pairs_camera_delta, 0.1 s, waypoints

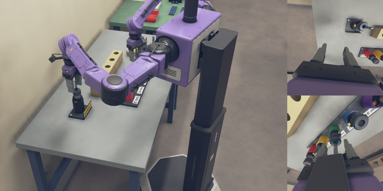R -43 -221 1897, 3 82 57, 71 -41 57, 56. L -309 -43 1479, -2 80 60, 36 -55 75, 55. Base. Camera 1125, 1 -80 -60

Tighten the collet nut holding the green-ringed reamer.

R: position x=-5 y=+12 z=+16 rotation rx=-12.8 ry=+7.1 rz=-9.9 grip=+1 | L: position x=+0 y=-1 z=+1 rotation rx=-0.2 ry=+0.5 rz=+0.4 | base forward=+0 left=+0 turn_left=+0.0
